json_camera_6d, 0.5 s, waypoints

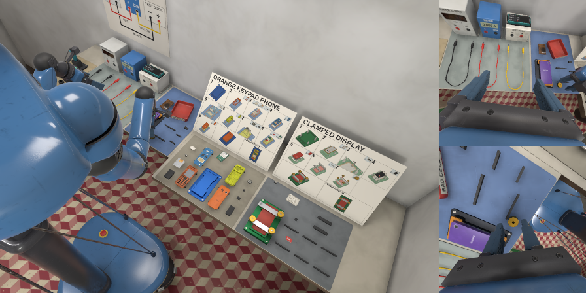R -318 -72 1306, -8 60 80, 8 80 -59, 37. L -552 -285 1221, 35 7 94, 78 54 -33, 94. Base. Camera 1879, 8 -60 -80
{"right": {"position": [-0.318, -0.072, 1.306], "rotation": [0.994, -0.019, 0.108, 0.079, 0.801, -0.593], "gripper": 0.037}, "left": {"position": [-0.552, -0.285, 1.221], "rotation": [0.529, -0.839, -0.129, 0.775, 0.539, -0.329], "gripper": 0.094}, "base": [0.000, 0.000, 0.000]}

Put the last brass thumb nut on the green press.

{"right": {"position": [-0.321, -0.053, 1.329], "rotation": [0.994, -0.019, 0.108, 0.079, 0.802, -0.593], "gripper": 0.012}, "left": {"position": [-0.552, -0.285, 1.222], "rotation": [0.529, -0.839, -0.129, 0.775, 0.540, -0.329], "gripper": 0.094}, "base": [0.000, 0.001, 0.000]}
